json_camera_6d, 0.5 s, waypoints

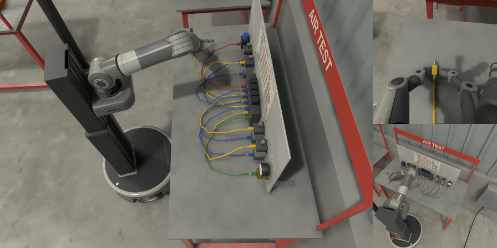R 47 -509 1833, 3 -20 98, 100 -7 -5, 21, tips 0 -23 176, 30 125 157, 0 21 178, -30 125 157. Base. Camera 1368, -8 -49 -87
{"arm": {"position": [0.047, -0.509, 1.833], "rotation": [-0.081, -0.977, -0.195, 0.996, -0.073, -0.046], "gripper": 0.021, "thumb": [0.000, -0.023, 0.176], "index": [0.030, 0.125, 0.157], "middle": [0.000, 0.021, 0.178], "ring": [-0.030, 0.125, 0.157]}, "base": [0.000, 0.000, 0.000]}

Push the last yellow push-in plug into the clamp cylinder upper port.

{"arm": {"position": [0.047, -0.506, 1.841], "rotation": [-0.074, -0.978, -0.195, 0.997, -0.065, -0.050], "gripper": 0.019, "thumb": [0.000, -0.021, 0.176], "index": [0.030, 0.125, 0.157], "middle": [0.000, 0.019, 0.178], "ring": [-0.030, 0.125, 0.157]}, "base": [0.000, 0.000, 0.000]}
